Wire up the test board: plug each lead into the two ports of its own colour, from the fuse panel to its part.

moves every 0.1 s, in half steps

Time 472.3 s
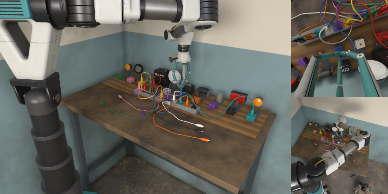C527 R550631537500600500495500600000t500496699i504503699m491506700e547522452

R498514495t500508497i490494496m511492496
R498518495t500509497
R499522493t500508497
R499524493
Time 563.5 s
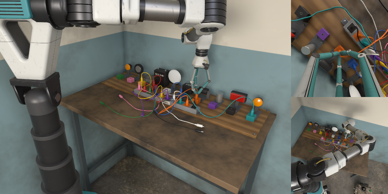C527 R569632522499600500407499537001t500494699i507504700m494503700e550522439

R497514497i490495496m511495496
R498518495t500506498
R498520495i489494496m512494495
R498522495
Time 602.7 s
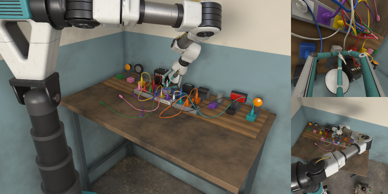C527 R532637552465585540449447567007t500492696i508505698m491507698e549527444

hold
hold
R495514496t500522491i469481483m532480483
R496518494i468481483
Ri468481482m533479482
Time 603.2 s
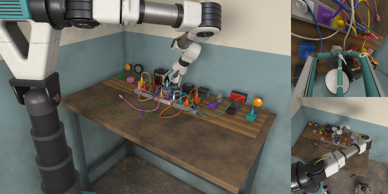C527 R532637552465585540449447567006t500492696i508506698m491508698e549527444

hold
hold
hold
R495518496t500522491i467480482m533477482
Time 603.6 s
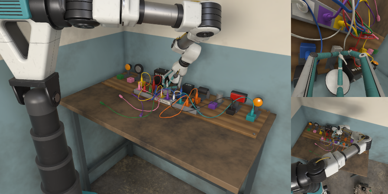C527 R532638552465584541449447567006t500493696i508505698m491508698e549527444

R495520496
hold
hold
hold
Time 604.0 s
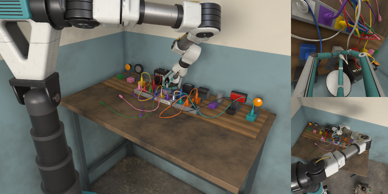C527 R532639551465585540449447567006t500494695i509503698m493510698e548528445

hold
R493504497t500519492i467483482m531476482
R493500497t500517493i469484484m528477484
R494494498t500516494i471486486m526479486
R494490498t500515495i473486487m525479487
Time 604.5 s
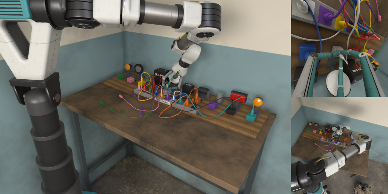C527 R532639551465585540449447568006t500494695i509503698m493510698e548528445

Rt500514495i474487487m524480487
R494492498i474488488m524481488
Rm524482488
Ri475489488
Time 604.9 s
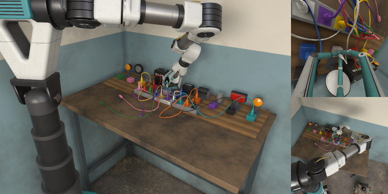C527 R532638551465585539449447568006t500493696i509502698m492509699e549527444

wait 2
R494494498t500512496i478491490m521484490
R493496497t500503499i490497495m509491495
R493494497t500492502i503505500m496498500
R493486497t500489503i508508502m492501501
R495464496t500489503i509509502m492502501
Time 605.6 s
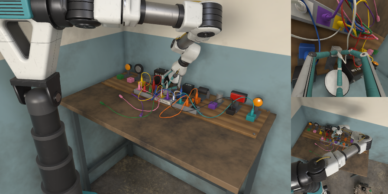C527 R531637552465585540449447568019t500484699i514507699m486508699e549527444

R494438493t500492502i506505501m494502501
R487410484t500496501i502501500m498501500
R478394471498502499500t500500499i499500500
R468400458488510497500t500502499m501500500
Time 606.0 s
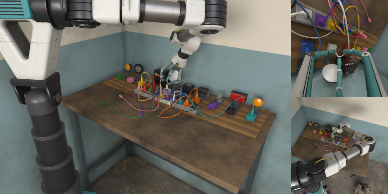C527 R530625549465585539449448568027t500479700i516510699m482510700e550523438

R459416449476518494500
R448436443469526491500
R442448438465530489500t500501500i503502501
R437462429465532489500i502501500
